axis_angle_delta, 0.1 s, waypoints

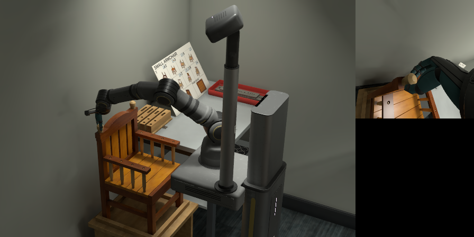R 610 62 523, 1 -1 -100, 71 -70 1, 30, tips 12 18 105, 18 60 105, 3 61 105. Base. Camera -811 1866 1782, 43 -77 -47, -87 -49 0

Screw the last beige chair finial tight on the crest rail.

position: -0.1 0.1 0.0; rotation: 0.10 -0.23 -0.97 0.7; gripper: 1.9; thumb: 0.0 0.7 0.0; index: 0.0 -0.6 0.0; middle: 0.0 -0.5 0.0
base: 0.0 0.0 0.0
